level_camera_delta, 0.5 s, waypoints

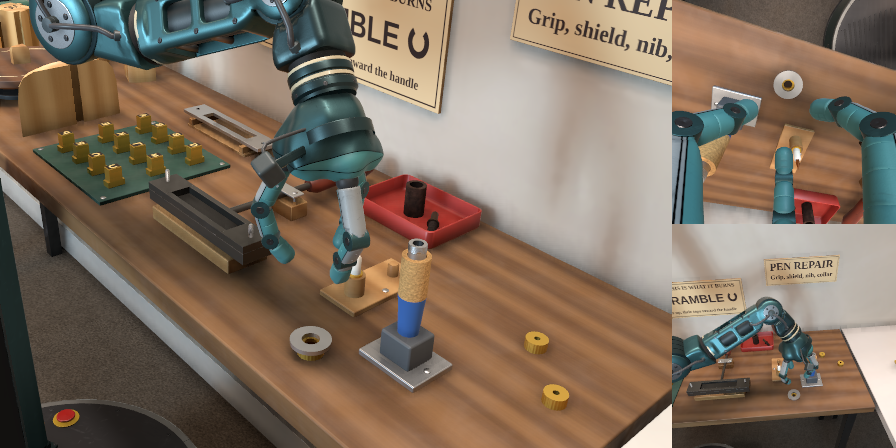R 5 382 645, 0 100 1, -46 -1 89, 53, tips 0 -35 152, 30 18 153, -30 18 153. Base. Camera 507, 2 48 88, 100 -5 0

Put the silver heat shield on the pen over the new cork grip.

R493605501499500500501t500500500i500500500m500500500 B500500500
